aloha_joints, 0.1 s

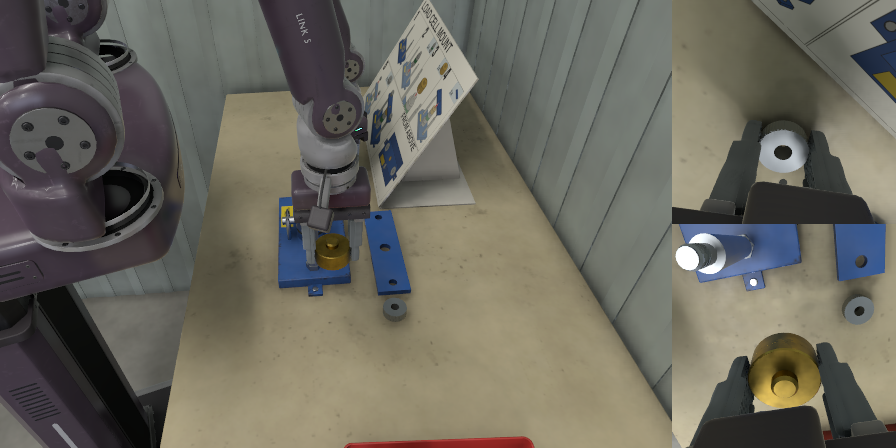R joints -1 0 61 105 0 14 -72, 316 -184 141, 0 0 -100, 96 -28 0, 50. L joints -5 48 39 72 0 21 19, 468 155 26, 0 0 -100, 23 -97 0, 35. Torso joints 808. Base. Camera 158 -638 618, 25 70 -67, 93 -36 -2
[-0.083, 0.843, 0.681, 1.251, -0.008, 0.368, 0.326, 0.37, -0.019, -0.006, 1.059, 1.838, -0.002, 0.250, -1.263, 0.53, 0.808, 0.000, 0.000, 0.000]

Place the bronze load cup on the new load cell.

[-0.083, 0.841, 0.681, 1.252, -0.008, 0.367, 0.326, 0.27, -0.112, -0.105, 0.953, 1.895, 0.002, 0.404, -1.173, 0.34, 0.808, 0.000, 0.000, 0.000]
